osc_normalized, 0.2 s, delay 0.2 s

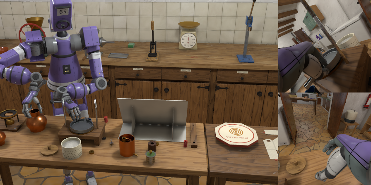R 420 -260 1009, 39 20 -90, 49 -87 2, 63, tips 15 8 125, 23 86 126, 7 86 126, -10 40 66. L 429 -30 915, 46 16 -88, -83 -27 -48, 0, tips 15 -39 122, 20 -53 125, 5 -53 125, -13 -56 121. Base. Camera 2238 -241 1959, -85 30 -43, 34 94 -2

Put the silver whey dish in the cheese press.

[0.000, 0.000, 0.000, 0.000, 0.000, 0.000, -0.32, 0.000, 0.000, 0.000, 0.000, 0.000, 0.000, 0.000, 0.000, 0.000, 0.000, 0.000, 0.000, 0.011, 0.001, 0.001, 0.000, 0.000, 0.000, 1.00, 0.000, 0.000, 0.000, 0.000, 0.000, 0.000, 0.000, 0.000, 0.000, 0.000, 0.000, 0.000, 0.000, 0.000, 0.000]
